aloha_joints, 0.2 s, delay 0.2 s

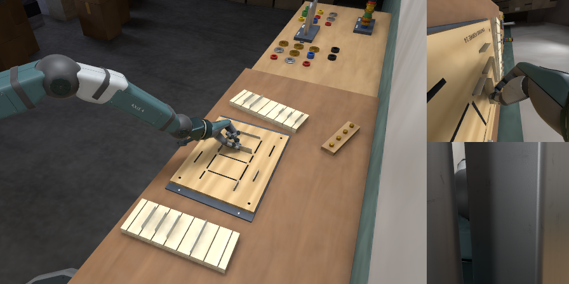R joints 50 73 64 -21 -49, 559 -625 40, 0 -71 -71, 96 -21 21, 0, tips 16 40 124, 17 51 125, 7 45 62. Torso joints 708. Base. Camera -240 -762 769, 72 20 -66, 27 -96 0
[0.877, 1.267, 1.123, -0.365, -0.853, 0.00, 0.016, 0.040, 0.124, 0.017, 0.051, 0.125, 0.007, 0.045, 0.062, 0.708, 0.000, 0.000, 0.000]

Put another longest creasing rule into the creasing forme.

[0.877, 1.281, 1.111, -0.368, -0.853, 0.00, 0.019, 0.050, 0.121, 0.018, 0.041, 0.121, 0.007, 0.045, 0.062, 0.708, 0.000, 0.000, 0.000]
